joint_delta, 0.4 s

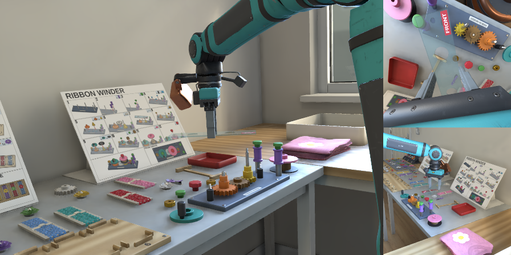R joints 21 7 96 0 77 -60, 679 -231 138, -1 1 -100, -63 78 1, 55. Camera -60 538 311, 72 -68 -15, -69 -72 -6

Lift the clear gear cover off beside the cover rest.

R499583447499466865490
